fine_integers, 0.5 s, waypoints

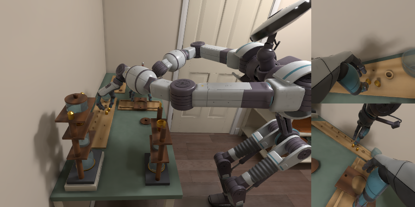R 719 -340 52, 0 -1 -100, 100 0 0, 108, tips 21 -7 153, 34 122 155, 9 122 154. L 940 -205 62, 0 0 -100, -91 -42 0, 28, tips 22 -34 153, 34 -82 154, 9 -82 155. Base. Camera 745 845 679, -10 -87 -49, -99 7 8
71918,-33997,5184,22210,22128,-112,10840,2089,-677,15339,3414,12195,15506,893,12211,15445,93994,-20517,6165,-26436,16908,52,2805,2150,-3384,15298,3381,-8242,15408,882,-8216,15454,0,0,0

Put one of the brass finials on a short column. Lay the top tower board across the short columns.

71903,-33969,3383,22173,22155,-117,10813,2096,-676,15342,3408,12191,15509,892,12121,15445,93991,-20568,3428,-26356,17025,47,2804,2159,-3438,15299,3378,-8200,15405,881,-8111,15453,10,4,2
